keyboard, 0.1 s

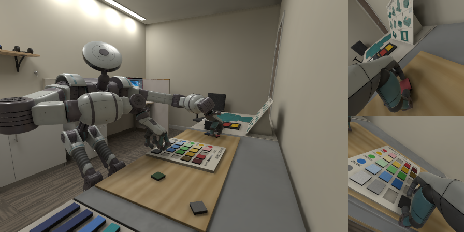R -79 333 804, -2 100 1, 89 2 -46, 22, tips 24 28 134, 26 86 135, 9 55 79. L 302 354 1127, 0 100 0, -70 0 -71, 19, tips 24 -31 133, 25 -85 135, 9 -54 91. Base. Camera 368, 1 19 98, 100 -3 0

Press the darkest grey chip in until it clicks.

R> a12 w2 i1 j2 z5 middle 0 1 1 L> x4 thumb 0 -2 0 index 0 2 0 middle 0 -1 -2
